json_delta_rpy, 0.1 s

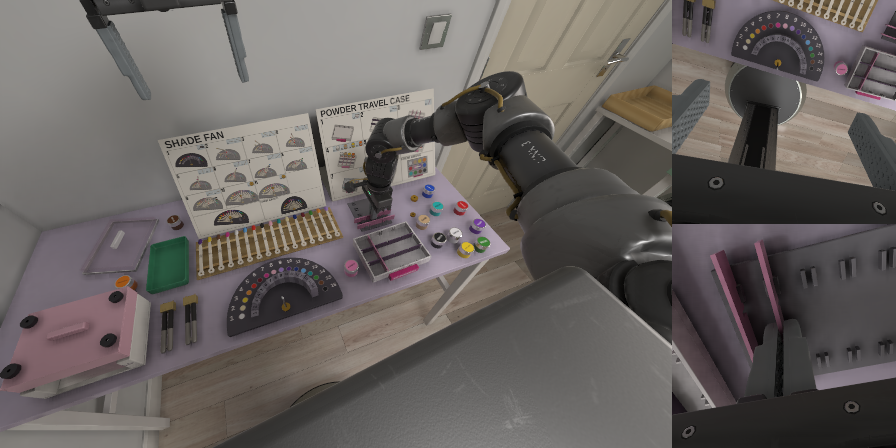R 577 -367 24, 0 0 -100, 100 -8 0, 2. L 513 -8 530, 0 0 -100, 0 -100 0, 110. Base. Camera 119 -31 674, 57 -25 -78, -41 -91 0

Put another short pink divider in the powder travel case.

{"right": {"position": {"x": -0.2, "y": -0.3, "z": 1.1}, "grip": 0.00}}
